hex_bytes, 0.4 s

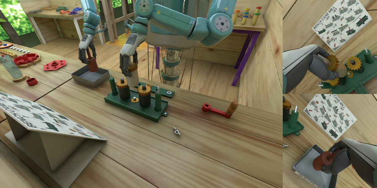R -323 350 751, 0 100 0, -50 0 -86, 46, tips 16 15 125, 22 77 125, 4 75 126. L -61 287 498, 0 100 0, 49 0 87, 46, tips 15 -15 125, 21 -77 126, 3 -74 126. Base. Camera 484, -4 64 76, 100 7 0

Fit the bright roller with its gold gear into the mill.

8068049AF800800800ADD8008008008008008008008008007FF8149C482F8737E6ADE800800800800800800800800800800800800
